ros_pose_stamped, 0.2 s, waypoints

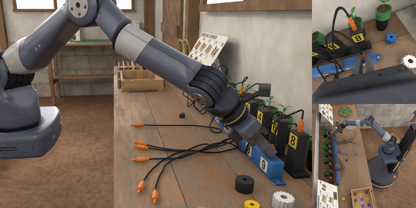R 734 -329 65, 71 1 -71, 1 -100 0, 11. Base. Camera 391 -924 373, 12 95 -30, 99 -12 0
pose: {position: {x: 0.7336, y: -0.3286, z: 0.0648}, orientation: {x: -0.924, y: -0.004, z: -0.382, w: 0.004}}
gripper: {position: 0.0107}
base: {forward: 0.0000, left: 0.0000, turn_left: 0.000}

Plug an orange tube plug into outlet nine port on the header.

pose: {position: {x: 0.7334, y: -0.3280, z: 0.0649}, orientation: {x: -0.924, y: -0.004, z: -0.382, w: 0.005}}
gripper: {position: 0.0005}
